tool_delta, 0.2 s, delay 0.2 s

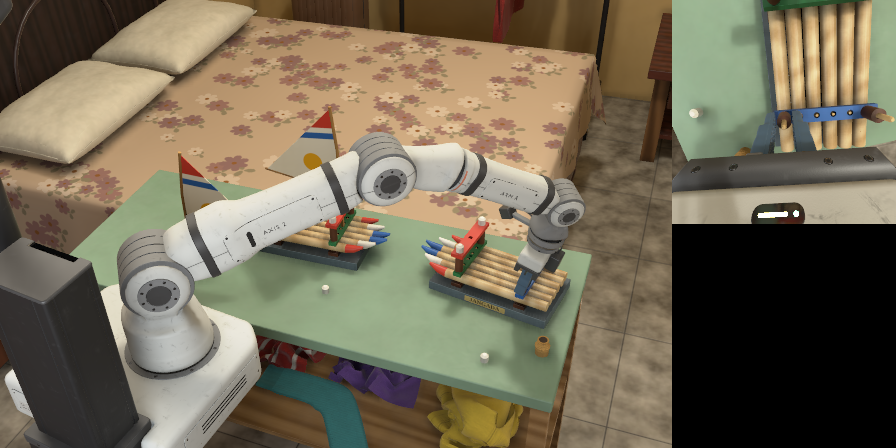R 314 1074 1224, -20 97 13, 54 0 84, 20. Camera 1154, -3 59 80, 100 6 0

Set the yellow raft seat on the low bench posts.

R500501497500500500511
